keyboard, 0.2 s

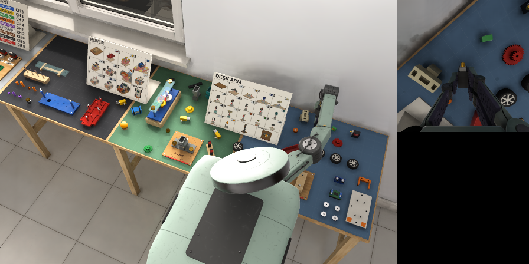R 594 1606 1175, 0 100 0, 49 0 -87, 19. Base. Camera 1669, -3 82 57, 100 3 0

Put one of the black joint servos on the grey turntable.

> r45 s1 x19
